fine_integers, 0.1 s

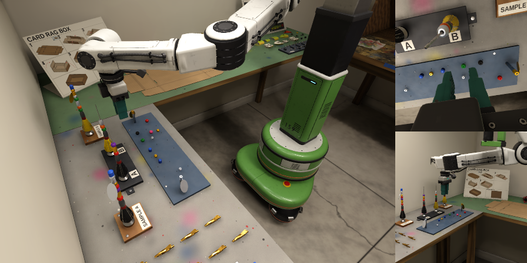R 896 -97 986, 1 0 -100, -1 -100 0, 25. Base. Camera 1029 573 1447, -42 -63 -65, -84 55 0
89597,-9652,98587,-31387,135,-115,2479,0,0,0

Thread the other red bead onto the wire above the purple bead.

85571,-12341,96447,-31399,137,-4,2479,-8,7,3
